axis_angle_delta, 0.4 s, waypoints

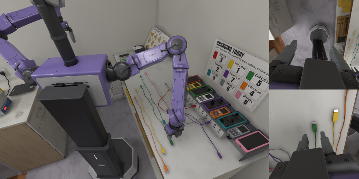R -123 -507 71, 0 0 -100, -39 92 0, 36. L 387 172 488, 0 0 -100, 0 -100 0, 94. Base. Camera -519 -354 828, 73 7 -67, 2 -100 -9

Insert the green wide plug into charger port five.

right position: 0.0 0.0 -1.6; rotation: 0.01 0.00 -1.00 4.4
left position: 0.0 0.1 0.0
base: 0.0 0.0 0.0
